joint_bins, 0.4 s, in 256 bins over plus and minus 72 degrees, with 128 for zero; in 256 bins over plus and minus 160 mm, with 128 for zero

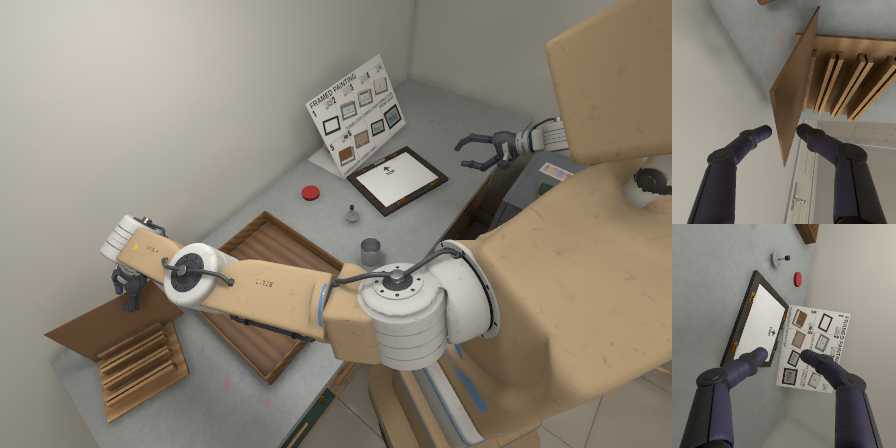R joints 17 24 1 112 -71 -33 54, 479 -185 222, 64 55 -53, 40 34 85, 37, tips 0 -27 146, 0 27 146. L joints 68 54 -55 26 -48 -44 53, 431 780 184, 11 61 -79, -94 -19 -28, 28, tips 0 23 146, 0 -22 147. Torso joints 555. Base. Camera -98 384 872, 60 -17 -78, -36 -93 -7

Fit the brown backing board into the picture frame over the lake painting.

128 128 128 128 128 128 128 55 128 132 128 128 124 127 128 128 128 128 128 128 128 26 128 124 128 128 134 128 128 128 128 128
